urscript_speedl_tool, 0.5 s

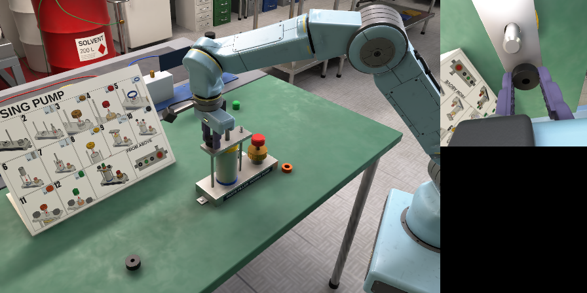R -28 510 730, 0 100 0, 60 0 -80, 29. Base. Camera 693, 0 59 80, 100 0 0

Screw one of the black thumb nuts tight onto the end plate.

speedl(in_tool([0.024, 0.011, 0.000, 0.00, 0.01, 2.06]), a=5)
rq_move(182)
set_base([0.000, 0.000, 0.000])
